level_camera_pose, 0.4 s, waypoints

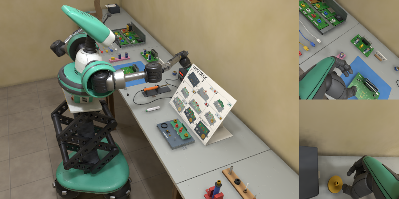R 319 1020 1572, 0 100 -1, 96 0 -29, 12, tips 15 27 125, 15 66 125, 6 43 74, -10 40 66, -21 39 59. L -228 897 1925, 59 61 -53, -21 -51 -83, 32, tips 15 -24 124, 24 -70 125, 6 -70 125, -10 -40 66, -21 -39 60. Base. Camera 1096, 1 60 80, 100 -2 0
R580755643500600499596500471012t500500500i500500500m500500500r500500500l500500500 L443724731559561447479449417032t500500500i500500500m500500500r500500500l500500500 B500500500

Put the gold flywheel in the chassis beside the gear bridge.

R579768645500600499596499471013l499500500 Lt500501500m500501500r500500499l500500499
